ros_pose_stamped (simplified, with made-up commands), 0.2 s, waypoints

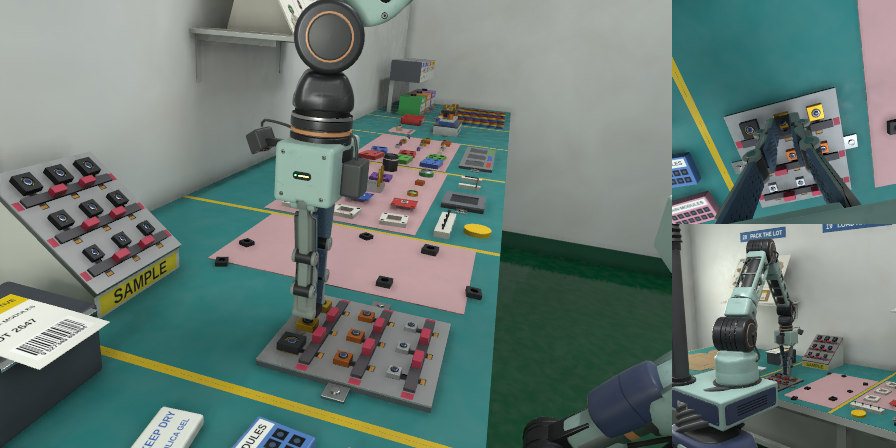R 510 208 46, 0 0 -100, 1 -100 0, 17. Base. Camera 330 708 330, 28 -90 -34, -94 -32 8
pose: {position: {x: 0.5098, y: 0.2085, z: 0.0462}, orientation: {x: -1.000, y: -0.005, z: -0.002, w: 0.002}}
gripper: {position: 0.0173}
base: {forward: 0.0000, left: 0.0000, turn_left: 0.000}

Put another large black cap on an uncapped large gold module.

pose: {position: {x: 0.5102, y: 0.2106, z: 0.0441}, orientation: {x: -1.000, y: -0.005, z: -0.004, w: 0.005}}
gripper: {position: 0.0135}
base: {forward: -0.0001, left: 0.0000, turn_left: 0.000}
